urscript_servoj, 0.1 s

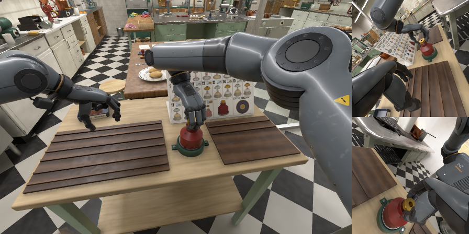R joints 115 19 -109 57 143 -112 -163, 553 -30 135, -1 1 -100, -84 -55 0, 33, tips 17 23 123, 26 71 125, 6 72 125, -15 70 121. L joints 65 109 -54 131 115 -49 -7, 490 251 172, 1 -1 -100, -70 71 -2, 58, tips 17 -9 124, 27 -84 125, 6 -84 125, -13 -40 66. Torso joints 579. Base. Head 3 40. Camera 134 5 494, 77 4 -64, 6 -100 0
servoj([2.0109, 0.3240, -1.9109, 0.9946, 2.5030, -1.9479, -2.8432]) # right
rq_move(168) # right
set_thumb([0.017, 0.023, 0.123]) # right
set_index([0.026, 0.071, 0.125]) # right
set_middle([0.006, 0.072, 0.125]) # right
set_ring([-0.015, 0.070, 0.121]) # right
servoj([1.1369, 1.8981, -0.9464, 2.2830, 2.0105, -0.8542, -0.1189]) # left
rq_move(100) # left
set_thumb([0.017, -0.009, 0.124]) # left
set_index([0.027, -0.084, 0.125]) # left
set_middle([0.006, -0.084, 0.125]) # left
set_ring([-0.013, -0.040, 0.066]) # left
set_torso([0.579])
set_base([0.000, 0.000, 0.0000])
set_head([0.0581, 0.6926])

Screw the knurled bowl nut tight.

servoj([1.9810, 0.3467, -1.8811, 0.9628, 2.5528, -1.9447, -2.6895]) # right
rq_move(217) # right
set_thumb([0.021, 0.058, 0.110]) # right
set_index([0.024, 0.051, 0.119]) # right
set_middle([0.006, 0.062, 0.121]) # right
set_ring([-0.014, 0.069, 0.121]) # right
servoj([1.1360, 1.9003, -0.9471, 2.2851, 2.0108, -0.8521, -0.1195]) # left
set_middle([0.006, -0.085, 0.125]) # left
set_base([0.000, 0.000, 0.0002])
set_head([0.0558, 0.6929])
